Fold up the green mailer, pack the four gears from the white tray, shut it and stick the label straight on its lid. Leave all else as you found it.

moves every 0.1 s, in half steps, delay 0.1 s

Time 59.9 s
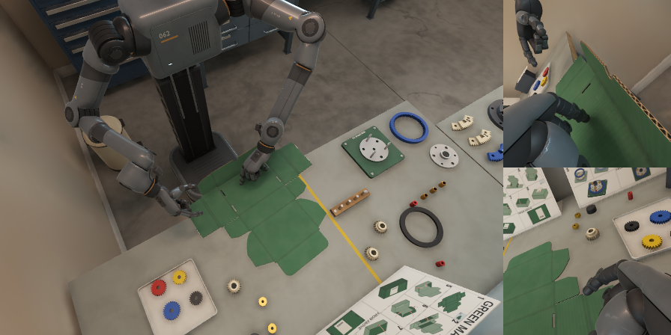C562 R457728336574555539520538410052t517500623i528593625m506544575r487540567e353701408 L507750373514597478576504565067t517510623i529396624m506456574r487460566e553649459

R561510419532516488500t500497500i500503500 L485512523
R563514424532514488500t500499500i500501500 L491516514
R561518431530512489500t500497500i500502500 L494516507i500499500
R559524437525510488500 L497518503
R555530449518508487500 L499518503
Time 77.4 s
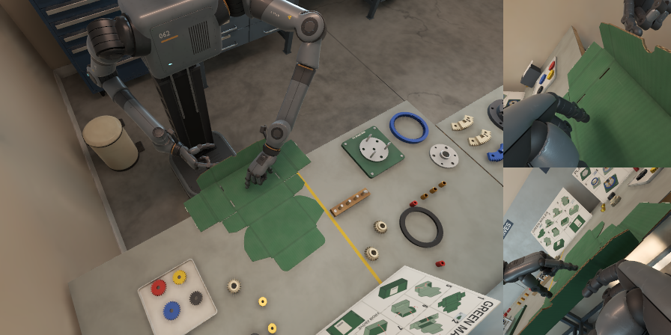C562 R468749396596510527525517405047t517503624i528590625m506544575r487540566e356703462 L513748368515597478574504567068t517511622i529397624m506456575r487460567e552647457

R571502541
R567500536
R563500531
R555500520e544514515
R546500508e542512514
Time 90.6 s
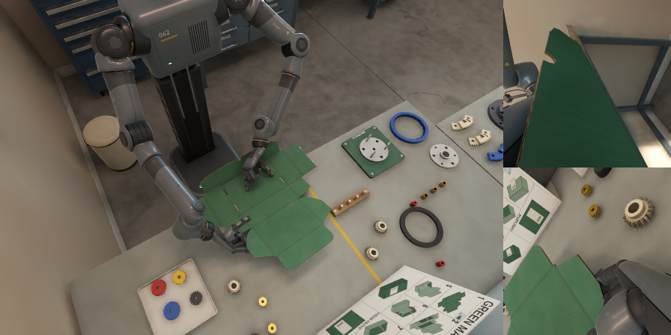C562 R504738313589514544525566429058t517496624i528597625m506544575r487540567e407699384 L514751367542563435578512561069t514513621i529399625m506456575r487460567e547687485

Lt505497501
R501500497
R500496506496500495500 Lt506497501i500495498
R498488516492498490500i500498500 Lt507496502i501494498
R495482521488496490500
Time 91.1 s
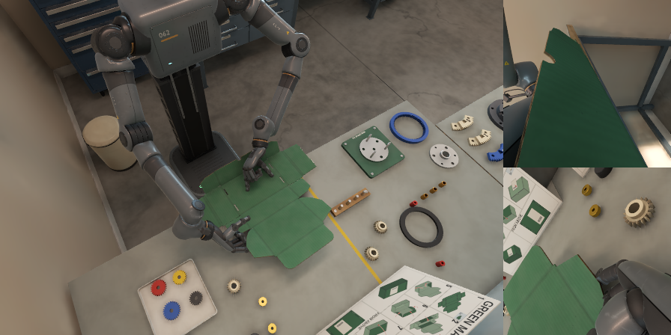C562 R504738313589513544525565429059t517496624i528598625m506544575r487540567e406700385 L514752367542563435578511561069t514513621i529398625m506456575r487460567e547687485

R495476521484494493500 Lt508496502
R495474521484490493500i500495501 Li501494498
R493472522484490491500
R492472523482490492500i499493502 Lt508496502
R491476521484490493500i499492502
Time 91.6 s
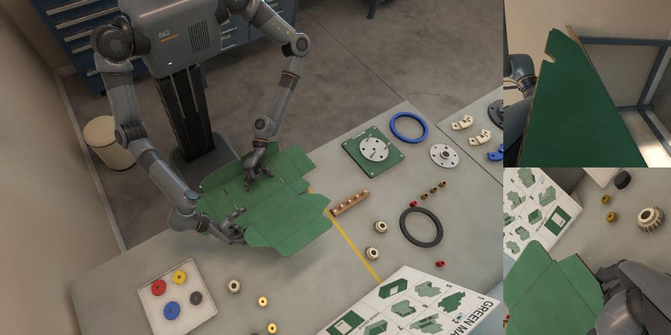C562 R501731319588513546533553422060t517496624i529600624m506544575r487540567e398705390 L514751368542563435578511561069t515512622i529397624m506456575r487460567e547687485

R496486512490492495500 Lt509496502
R502496506i499491502
hold
Ri499491501
L496532501506502498500t510496501
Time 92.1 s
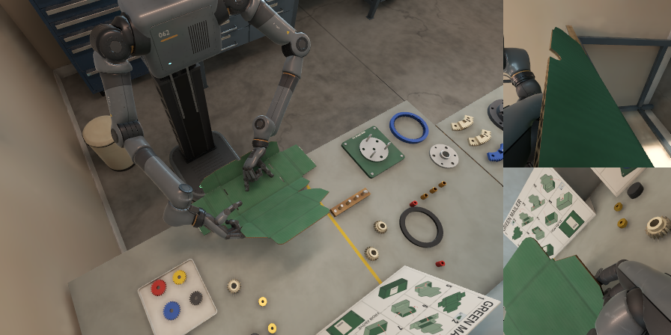C562 R498727322587515548537545419059t517496624i528598625m506544575r487540567e395706392 L514751368542563435578511561069t515512622i529396624m506456575r487460567e548686485

Ri499492501 Lt510496502
hold
R505500507497496499500 Lt511494502
R488492524487494494500e472510515
R473484542477492490500 Li500496499
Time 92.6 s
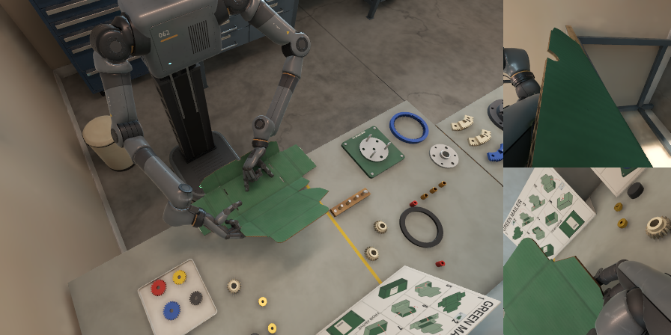C562 R498727322587515548537544418058t517496624i528597625m506543575r487540567e394707393 L514751367542563434579511561070t516512622i529396624m506456575r487460567e548686485

R466484552473490487500 Lt511494502
R464486552473490487500 Lt511494502
R466492550472492489500 Li500498499
R464496552472492489500 Lt511493502
R464502550472492487500i500496501
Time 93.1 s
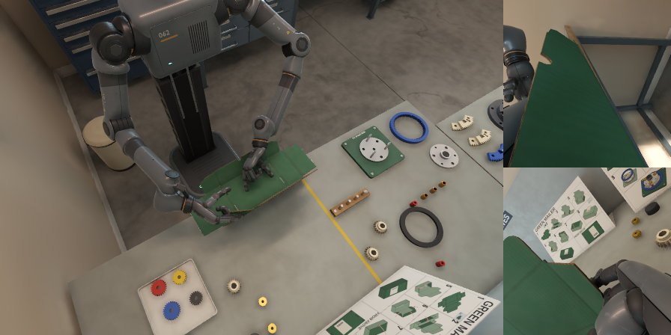C562 R489723335586518548545520413057t517496624i528595625m506544575r487540567e382712404 L514751367543563435579510561070t516512622i529395624m506456575r487460567e548686485

R464510550473492487500 Lt512493502i500499500
R463518549472490487500
R463522549472490487500i500497501
R464528546473492487500 Lt512494501i500499500
R466534545474492489500i500497500
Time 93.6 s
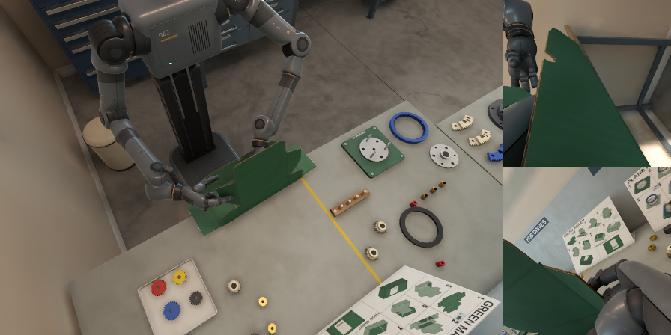C562 R478725348585522548551492414057t517496624i528595626m506544575r487540567e373714419 L514751367543562435579510561070t516512622i529395624m506456575r487460567e548686485

R467538543479492491500 L499532503t512494501i500500499
R474534538485494495500 Lt513495501i500501500
R486522520492496497500 Li500503501
R503506497503498501500 Lt513496501i500505502
R526484462516500507500 Li500506502
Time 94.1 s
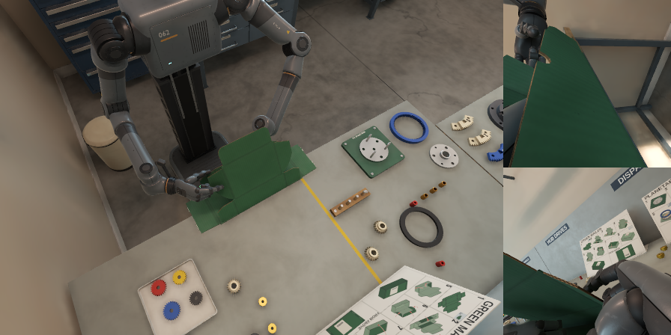C562 R470732359585524547553474419057t517496624i528596625m506544575r487540567e371716430 L514751368542563435579509560070t516511622i529392622m506456575r487460567e548686485

R544470436526504511500i500498500m500501500 Li499507502
R549470428532506516500i500499500 Li499507502
R549474428534508517500i500501500 Li499508502
R549484432534508517500 Li499509503
R549494432534508515500i500502500 Li499511503
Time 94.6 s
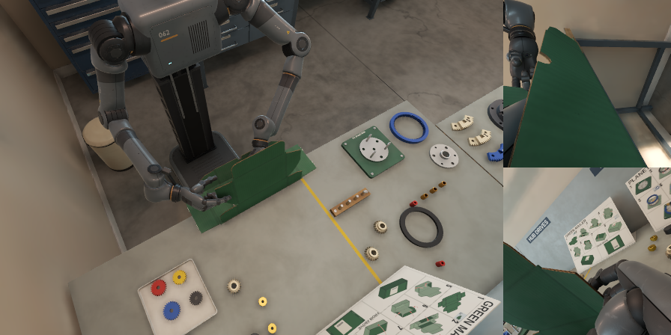C562 R478725345584521549551497414057t517496624i528594625m506545575r487540567e374714415 L514751368542563434580510560070t516512622i529393623m506456575r487460567e548686485

R546502431534508515500m500499500 Lt514496501i499513504
R541508429534508517500 Li499515504
R526516428534508515500i500501500 Li499516504
R507520429529508515500 Li499517504
R481520434523506515500
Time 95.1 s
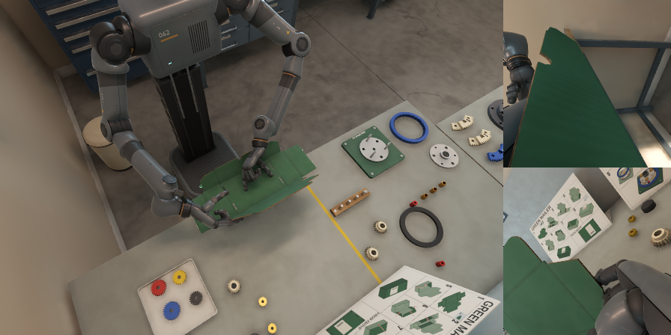C562 R489724329585516550544529415058t517496624i528596625m506544575r487540567e383709398 L514751368541563434580510559070t516512622i529395624m506456575r487460567e548686485

R457516450513504512500t500502500i500499500
R439512481499504509500t500506501i500494501m500500499r500500498
R428506508486504508500t500501500i500499500m500501500r500500499 L505530502507496502500
R423500534480502503500m500500501 L506530500516496507500
R422496549478502504500m500500501r500500501 L508528499524496512500
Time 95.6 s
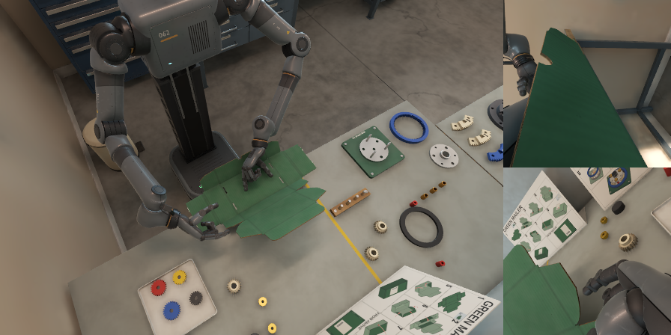C562 R476727321585521547537538416053t517499624i528594626m506544574r487540566e378706396 L513751367541563434580510559070t517513622i529396624m506456575r487460567e548686484

R427496556478502504500t500505501i500496501m500500499r500499500 L513530499527496515500
R436496561479498506500t500501500i500498500m500500499r500500501 L513530499530496516500t513495501
R450498564477494513500t500506501i500494501r500500499 L513530501529496515500
R463502566476490520500t500497499i501503499r500501500 L513530501527496515500
R473504570476488522500t500499500i500501500 L513530501527496515500
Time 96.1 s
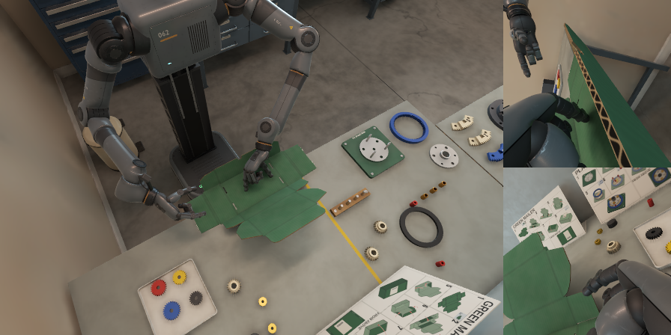C562 R457725337584537541535522409051t517500624i528592626m506544574r487540567e358706415 L513751366531580449579508560070t518512622i529396624m506456575r487460567e553670472

R479508574477486524500t500510500i499491500m500500498r500500499 L513530501527496515500
R486512580478488526500t500502500i500499500m500500501r500499500 L514530503525494516500t511496500
R491518583480490527500t500504500i500497500m500500501 L514530503525494516500
R498526589483490528500t500496499i501504499r500500501 L514530503525496516500
R500526579486492525500t500503500i500497500 L512530504523496515500t510497501
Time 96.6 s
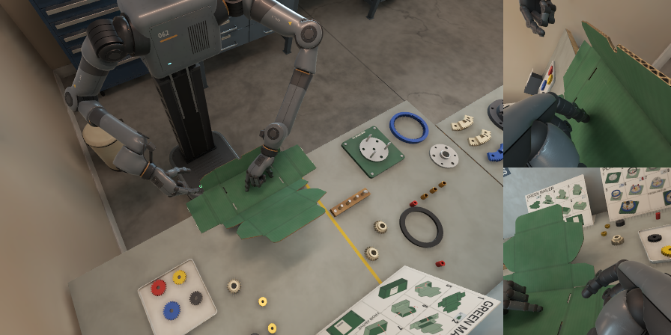C562 R450728359568563538541511409046t517504624i527590626m506544575r487540566e346701429 L513752366520592468578505562068t518511622i529397624m506456575r487460567e552657460

R503516546493496516500t501516500i499484500m500500497r500501498 L510530505514496509500
Rt500499500i500501500m500499500r500500501 Lt509497501
Ri501505499m500500501r500500501
R504504494500500500500 Lt508496501
hold
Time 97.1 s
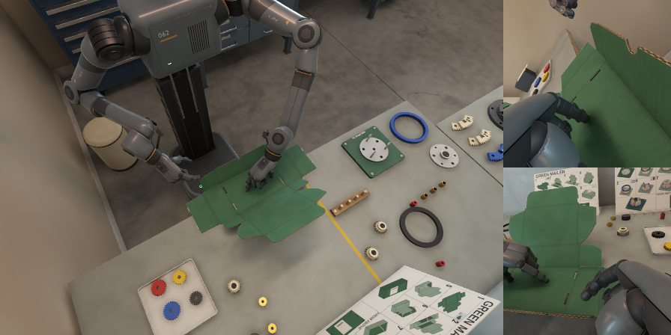C562 R449732370559573535542510410041t517507624i527587626m506543574r487540567e345700435 L513752365513596477578504562068t519511622i529398625m506456575r487460567e550653456

R504502499 Lt507496501
hold
hold
Lt506496501
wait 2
Lt506496501
Lt505496501
hold
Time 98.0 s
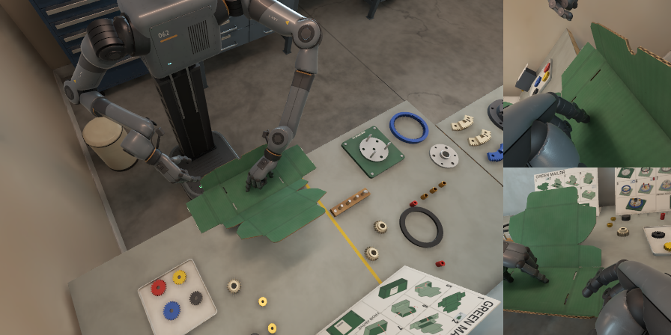C562 R449732370559573535542509410047t517503624i527590625m506544575r487540567e345700436 L513752365513596477578504563067t518511622i529398625m506456575r487460567e550653456

hold
Lt505496501
hold
Lt505496501
Lt504496501
hold
hold
hold
hold
Lt504496501
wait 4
Lt504496501
Rt502501500i500502500
Rt524511501i501512498m500500511r500499503 Lt503496501
Rt549539491i503526492m500521540r500502523
Rt554563473i504539482m500570546r498537550
Rt528577457i504538476m500602516r493589537
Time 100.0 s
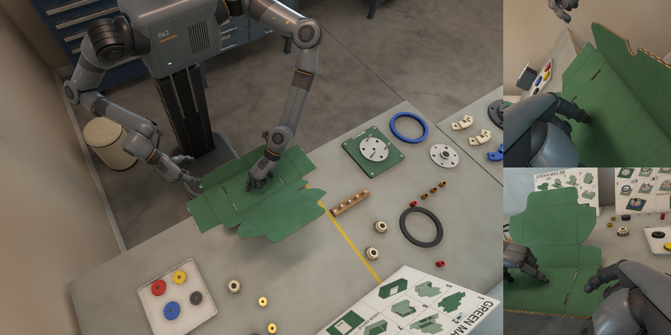C562 R449732370559573535542509410042t542515624i529602623m506545591r487539574e345700436 L513752365513596477577505563067t517511622i529398625m506456575r487460567e551653456

Rt494565459i503522484m500583490r492594509
Rt482539475i501509492r494562484
Rt489513492
Rt496497504i498484514m500486509r500500499
Rt494482511i495452527m500438517r503470514
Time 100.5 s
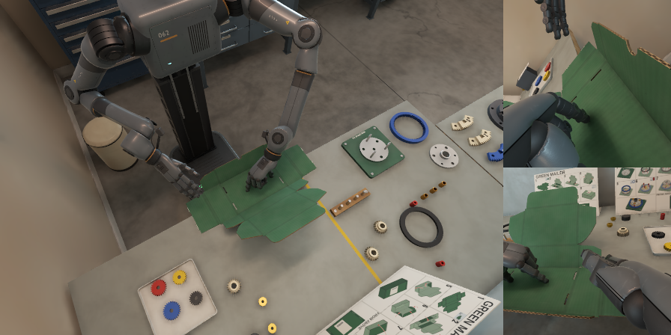C562 R449732370559573535542509410027t563599576i533639601m506648607r479637604e345700436 L513752366513596477577505564067t517511622i529398625m506456575r487460567e551653456

Rt483469512i492420522m500405489r507422504
Rt471459504i493431510m500419461r507411466
Rt469463496m500459456r504440450
Rt477474493r501480464
Rt489489496i500496499m500497492
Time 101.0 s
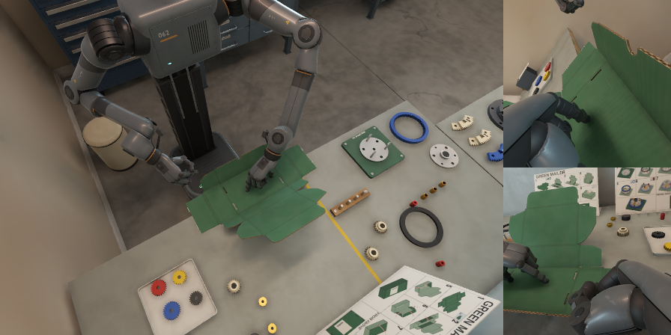C562 R449732370559573535542509410000t536557587i524555626m506546586r487542582e345700436 L513752366513596477577505564067t517511622i529398625m506456575r487460567e551653456

Rt490495495i500498500m500499494r500500494
Ri500498499m500500496
Ri500498500
R510522505490502502500t499500498i500498499
R518548514475504503500
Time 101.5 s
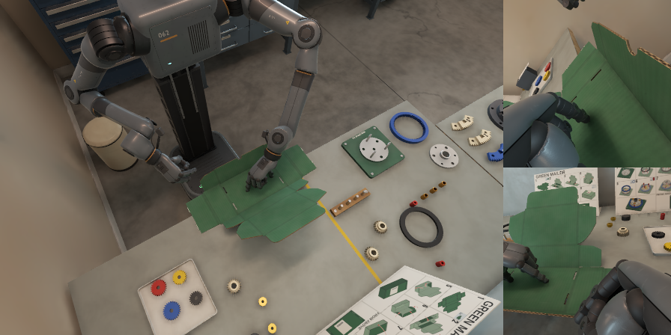C562 R449732370559573535542509410000t524544582i524550625m506544575r487541567e345700436 L513752366513596477577505564067t517510622i529398625m506456575r487460567e551653456

R524560512474502504500i500498499
R526558501482502503500i500501500
R528544483491500504500
R529530470495500508500
R534512461498502511500
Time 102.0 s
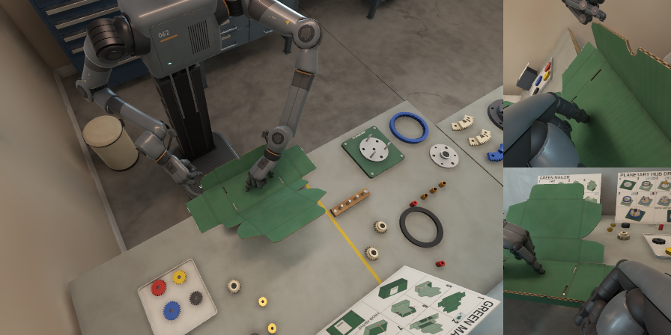C562 R454745370557579521541495409000t524543581i523547624m506544575r487541566e352705444 L513752366513596477577505564067t517510622i529398625m506456575r487460567e551653456

R540498459502506516500
R548488462505510519500
R557482470505510519500
R562486483504510522500
R562488495502512523500i500502501
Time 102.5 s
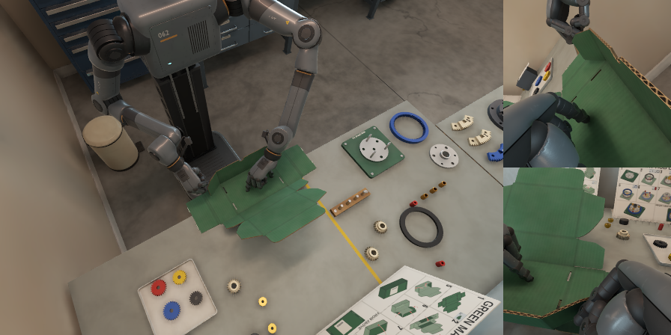C562 R464744361547586520536502407000t523543581i523547624m506544575r487541566e366714434 L513752366513596477577505564067t517510622i529398625m506456575r487460567e551653456

R561494509500514522500
R560500522500514522500
R552506534499512520500i500501500e544508487
R542514542497508514500i500499500e520502484
R529524547497502510500e504500500
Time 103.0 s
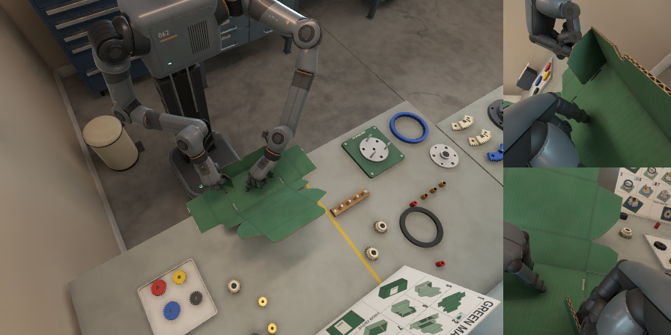C562 R478743365532594516523508403000t523544580i524549624m506544575r487541566e383718428 L513752366513596477577505564067t517510622i529398625m506456575r487460567e551653456

R519528550e501502519
R512522536501500502500i500499500e497502520
R508510514
R506474498i500498499
R504434494
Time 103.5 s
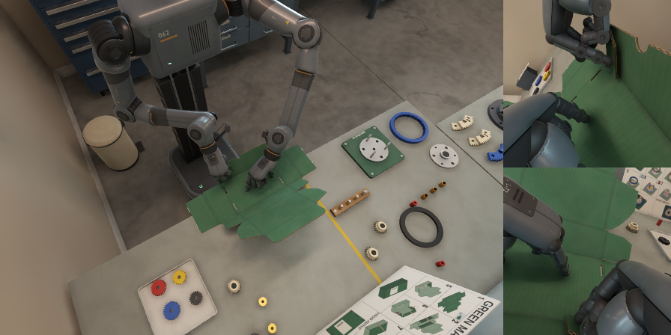C562 R482747375528595514522508403000t523544580i524548624m506544575r487541566e384718430 L513752366513596477577505564067t517510622i529398625m506456575r487460567e551653456

R499416487e513498467
R495420476e509496458
R489442455503494490500i500501500e497496469
R481464434508490477500e476494483
R473484418510486470500e455490479
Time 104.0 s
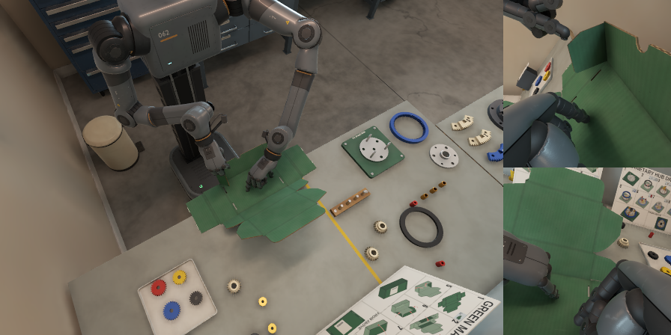C562 R481729371530594515524508403000t523544581i523547624m506544575r487541566e386718424 L513752366513596477577505564067t517510622i529398625m506456575r487460567e551653456

R468496405509486469500e448484471
R468506399507488469500e456484470
R472514399507488469500
R478522399506492472500
R484530401503500475500 Lt504496501
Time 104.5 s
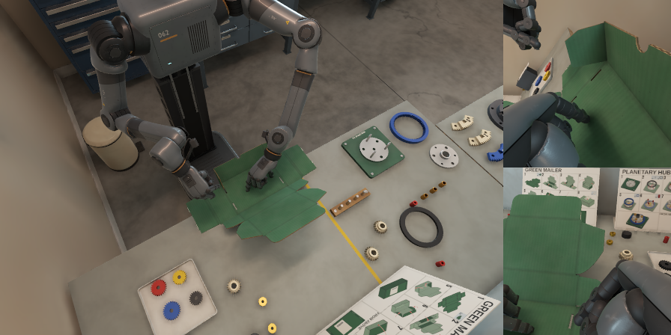C562 R473727348552581527538506408000t523544581i523547624m506544575r487541566e375714416 L513752366513596477577505564067t517510622i529398625m506456575r487460567e551653456

R491542405501504480500
R497552409502504482500
R506562416504504481500
R515572428504506481500
R526580439504508483500
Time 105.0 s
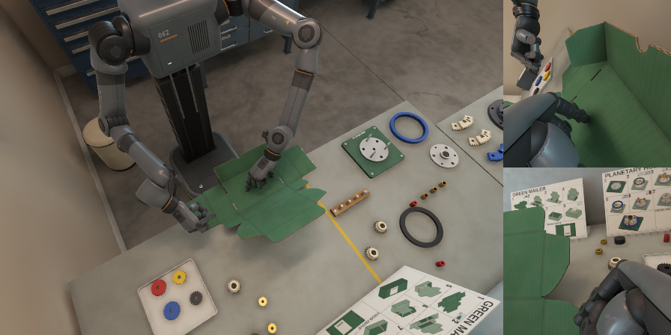C562 R470736324568568529538501408000t523544581i523547624m506544575r487541566e378712406 L513752366513596477577505564067t517510622i529398625m506456575r487460567e551653456

R534584448505510485500
R541564473505508490500
R545532504501502497500
R546510525
R545502528501498502500 L509530507502500499500
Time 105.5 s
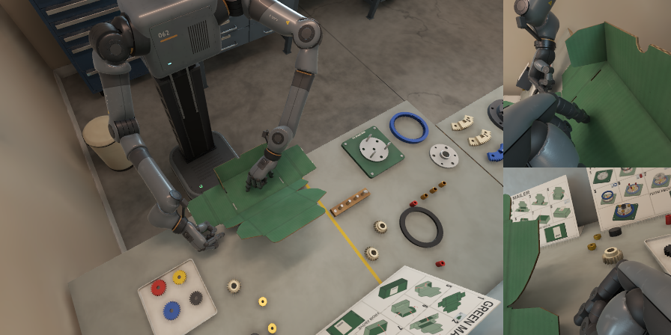C562 R479751314577558527533500406000t523544581i523547624m506544575r487541566e389711401 L513752366513596477577505564067t517510622i529398625m506456575r487460567e551653456

R529494532504500509500
R505478535507506519500
R495472543505508524500
R499470548498508522500
R508474548493508522500
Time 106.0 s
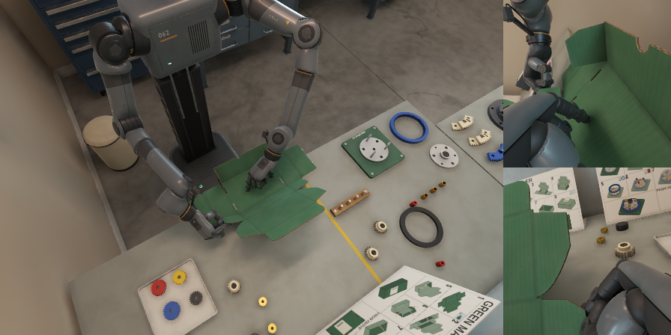C562 R482747324571565527530506405000t523544581i523547624m506544575r487541566e389714408 L513752366513596477577505563067t517510622i529398625m506456575r487460567e551653456

R519478550493512522500i500501501e511516545
R529486549495518521500i500500501e516512537
R537494546496522519500e520508531
R546502540496526517500i500498499e528506523
R552510536498528516500e538504515
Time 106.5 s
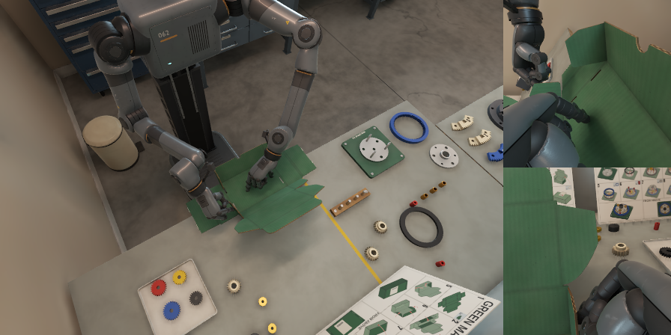C562 R486742337560579514515506401000t523544580i524549624m506544575r487541566e392717418 L513752366513596477577505564067t517510622i529398625m506456575r487460567e551653456

R555516526499528513500e544500502
R557522515500528511500e544496492
R556530506500526506500e542492482
R552536497499522503500i500501500e537490475
R536528495501514502500e524492480
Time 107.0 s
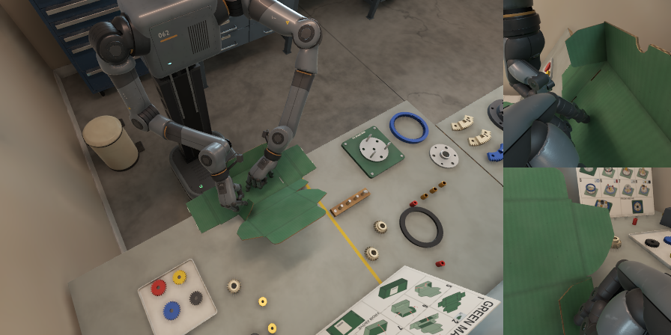C562 R499746343553585498488505401000t523544581i523547624m506544575r487541566e403717418 L513752366513596477577505564067t517510622i529398625m506456575r487460567e551653456

R518514495500506500500
hold
hold
hold
Ri500502501
